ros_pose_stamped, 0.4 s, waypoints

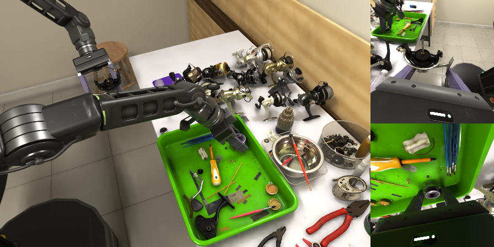R 834 -102 29, 55 -5 -83, 9 100 0, 54. L 483 195 106, 9 -77 -63, -99 1 -15, 87. Camera 554 -554 660, 17 67 -72, 94 -33 -8
right_pose: {position: {x: 0.8339, y: -0.1022, z: 0.0288}, orientation: {x: 0.042, y: 0.956, z: -0.013, w: 0.290}}
right_gripper: {position: 0.0536}
left_pose: {position: {x: 0.4825, y: 0.1946, z: 0.1063}, orientation: {x: 0.613, y: -0.664, z: 0.346, w: 0.253}}
left_gripper: {position: 0.0872}

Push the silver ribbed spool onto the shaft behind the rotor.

right_pose: {position: {x: 0.8337, y: -0.1026, z: 0.0280}, orientation: {x: 0.043, y: 0.955, z: -0.011, w: 0.292}}
right_gripper: {position: 0.0029}
left_pose: {position: {x: 0.4827, y: 0.1946, z: 0.1068}, orientation: {x: 0.613, y: -0.664, z: 0.347, w: 0.253}}
left_gripper: {position: 0.0779}
